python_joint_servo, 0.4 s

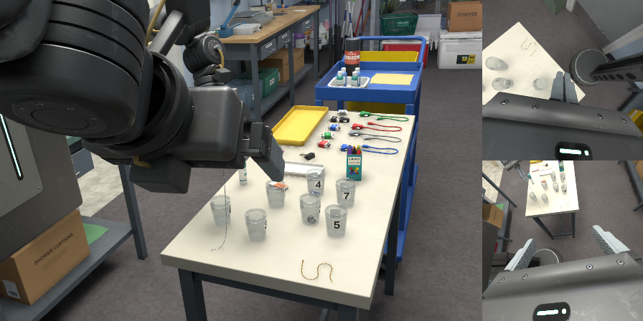R joints 99 23 -64 108 -66 20 -87, 455 33 475, -6 74 -67, 99 11 3, 110. L joints 77 124 -79 132 -61 28 -128, 219 501 272, 31 -43 -85, -81 -59 0, 2. Torso joints 879. Camera 645 -305 655, -39 82 -42, 92 39 -8
right.servo_j([1.726, 0.408, -1.109, 1.893, -1.146, 0.346, -1.517])
right.gripper.move(0.110)
left.servo_j([1.352, 2.170, -1.373, 2.299, -1.069, 0.485, -2.242])
left.gripper.move(0.002)
torso.move(0.879)

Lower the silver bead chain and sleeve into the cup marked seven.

right.servo_j([1.726, 0.409, -1.109, 1.894, -1.146, 0.345, -1.516])
left.servo_j([1.362, 2.218, -1.227, 2.285, -1.103, 0.634, -2.172])
left.gripper.move(0.000)
